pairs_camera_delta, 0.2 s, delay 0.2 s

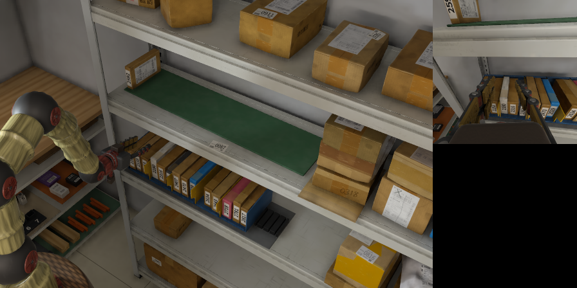R -285 5 1806, 43 -30 85, 89 31 -34, 46. Base. Camera 1483, 0 -75 -67

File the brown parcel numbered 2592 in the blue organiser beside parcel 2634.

position x=-41 y=-90 z=-39 rotation rx=+0.4 ry=-2.6 rz=-2.4 grip=+21 | base forward=+0 left=+0 turn_left=+0.0
